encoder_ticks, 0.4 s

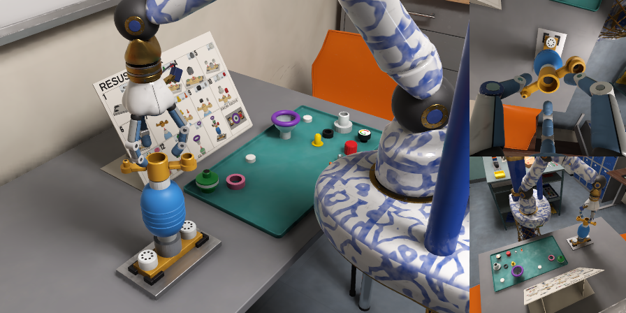R joints -44 27 -3 88 2 65 -120, 430 328 282, 0 0 -100, -94 33 0, 59, tips 0 -38 147, 33 19 147, -32 19 147. Torso joints 522. Base. Camera -248 896 833, 54 -64 -55, -78 -63 -3
1552,2353,2015,3049,2066,2789,680,59,0,-38,147,33,19,147,-32,19,147,522,0,0,2048

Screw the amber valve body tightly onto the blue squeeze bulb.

1586,2355,2062,3050,2042,2787,357,59,0,-38,147,32,19,147,-32,19,147,522,0,0,2048
